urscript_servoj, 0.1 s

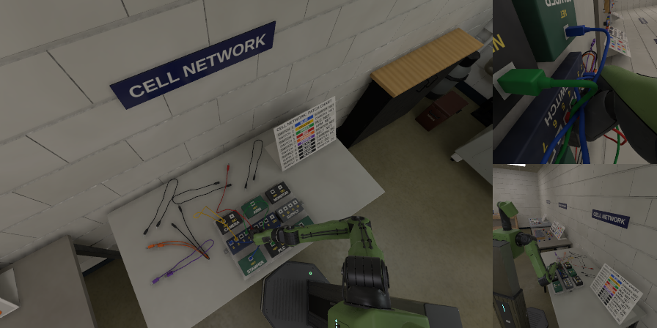R joints -30 33 116 -29 -25, 390 -329 908, 48 -54 -69, 75 66 1, 0, tips 11 40 122, 16 63 126, 7 45 63, -10 43 56. Torso joints 834. Base. Camera 429 -131 2116, 3 -42 -91, -99 -12 2
servoj([-0.5286, 0.5818, 2.0235, -0.5101, -0.4379])
rq_move(255)
set_thumb([0.011, 0.040, 0.122])
set_index([0.016, 0.063, 0.126])
set_middle([0.007, 0.045, 0.063])
set_ring([-0.010, 0.043, 0.056])
set_torso([0.834])
set_base([0.000, 0.000, 0.0000])

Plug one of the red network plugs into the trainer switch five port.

servoj([-0.5293, 0.5857, 2.0146, -0.5206, -0.4371])
set_thumb([0.019, 0.067, 0.108])
set_index([0.022, 0.028, 0.108])
set_middle([0.007, 0.045, 0.062])
set_ring([-0.010, 0.042, 0.056])
set_base([0.000, 0.000, 0.0001])
